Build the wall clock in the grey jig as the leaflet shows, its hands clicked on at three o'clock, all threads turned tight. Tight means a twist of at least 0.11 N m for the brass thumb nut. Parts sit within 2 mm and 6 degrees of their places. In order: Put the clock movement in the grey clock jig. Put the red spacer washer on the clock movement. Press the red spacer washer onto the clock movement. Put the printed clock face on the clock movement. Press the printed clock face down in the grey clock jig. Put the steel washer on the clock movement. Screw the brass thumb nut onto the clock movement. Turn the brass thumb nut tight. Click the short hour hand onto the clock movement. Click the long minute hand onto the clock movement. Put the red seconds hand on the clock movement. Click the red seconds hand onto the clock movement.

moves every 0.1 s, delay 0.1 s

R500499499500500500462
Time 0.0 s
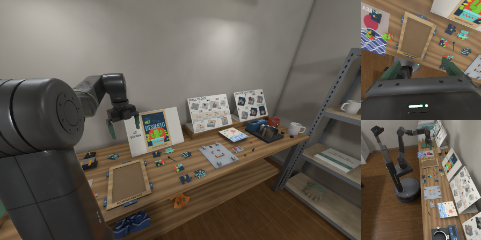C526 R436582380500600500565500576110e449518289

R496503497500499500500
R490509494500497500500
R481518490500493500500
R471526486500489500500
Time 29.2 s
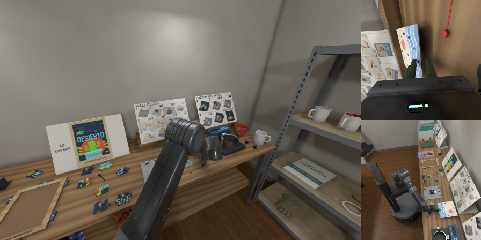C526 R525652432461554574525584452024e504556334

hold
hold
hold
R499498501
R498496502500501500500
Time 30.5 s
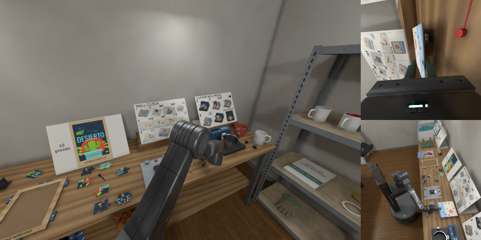C526 R523645435457532584515595472024e508558333

hold
R499498500501500501500
hold
hold
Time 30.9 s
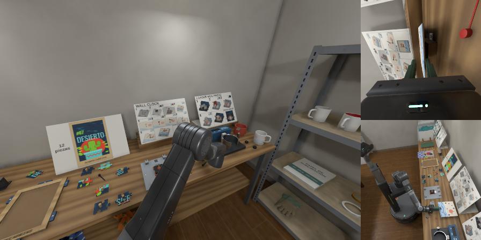C526 R523643435455525586512597478024e510559333

R499500499500500500476
hold
hold
hold
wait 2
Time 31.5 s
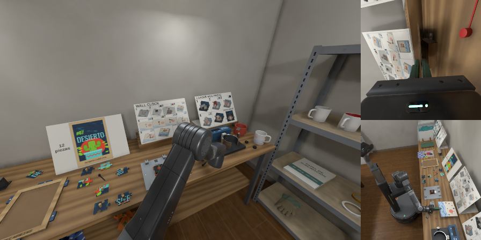C526 R523644435455525586511597478003e510559333

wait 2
R500490497502500500500
R501480492504500501500
R495472482506500503500
R487472473507500504500
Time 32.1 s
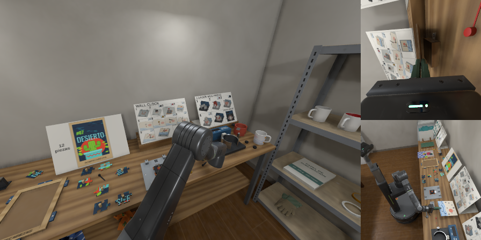C526 R523641434455523586511597479003e509557331

R477482466506500503500
R469495463504501502500
R465502462503501502500
R464503461504500502500
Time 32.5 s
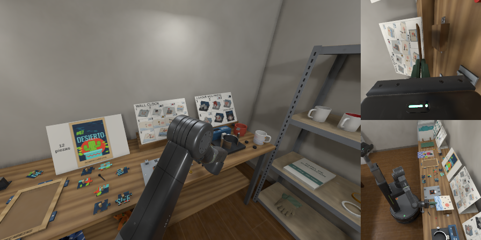C526 R515632420456514589506599488003e506548323

R464503461504500501500
R464502461503501501500
R464503461503501502500
R464503461504500502500
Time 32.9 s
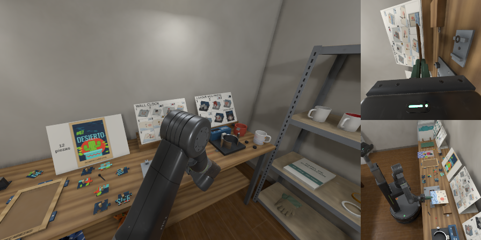C526 R499634403457508590504600493003e503542318

R464503462504500502500
R464503462503501501500
R466505463503501501500
R469508466
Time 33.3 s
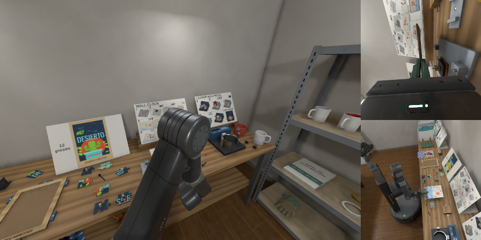C526 R484635386459503591501600498003e502540317

R480513478501499501500
R491516490
R497511497
hold
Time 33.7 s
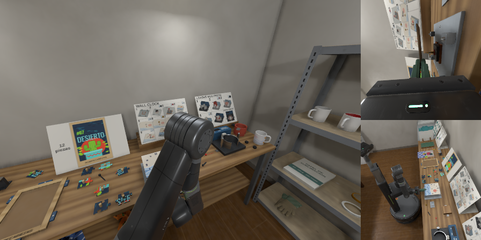C526 R476640376459501591500600499003e507546321

R499500500
hold
hold
hold
R499506499501501500500
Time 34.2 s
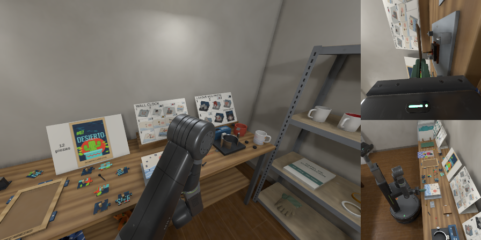C526 R475641376458501591500600499003e507547322

R499513499
R499514500
R499512500
R499510499
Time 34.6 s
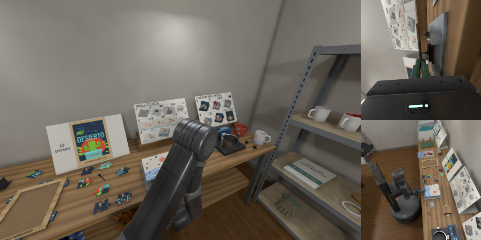C526 R475646376459500591500600500003e511552325

R499508499
hold
R499501500
hold
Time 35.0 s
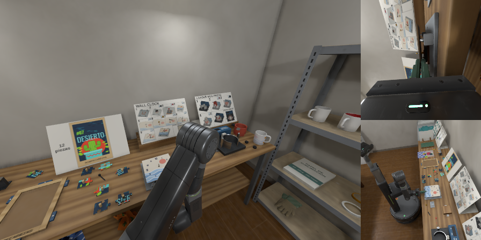C526 R475649376459500591500600500003e513556328

hold
R499501499
R499503499
R500505500
R500505500
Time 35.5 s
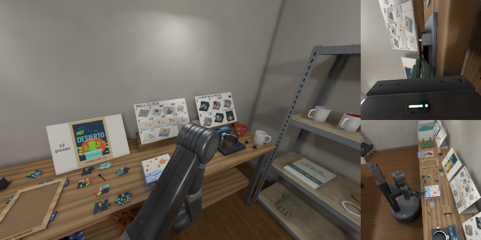C526 R475650376459500591500600500003e513557328

hold
hold
hold
R499500499500500500510
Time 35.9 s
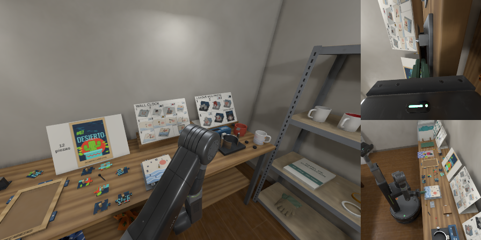C526 R475652376459500591500600500003e514559329

hold
hold
hold
hold
hold
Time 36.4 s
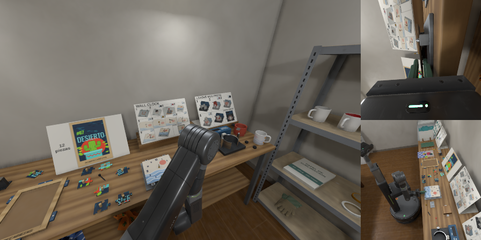C526 R475651376459500591500600500012e514559329

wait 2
R503501491
R508498481
R510481479
R509465486498498499500
R510471505489487494500
